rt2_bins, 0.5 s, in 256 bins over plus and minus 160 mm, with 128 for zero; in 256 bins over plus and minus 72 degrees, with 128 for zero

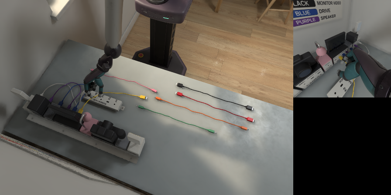R 673 -80 926, 50 26 -83, 47 -88 1, 11, tips 14 28 124, 15 66 125, 7 43 73, -10 41 65, -21 39 59. Base. Camera 969 316 1797, -39 -17 -90, -37 93 -1

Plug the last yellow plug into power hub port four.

0 66 201 109 132 123 191 225 128 128 128 128 128 128 127 129 129 128 127 128 128 128 128 128 128 128
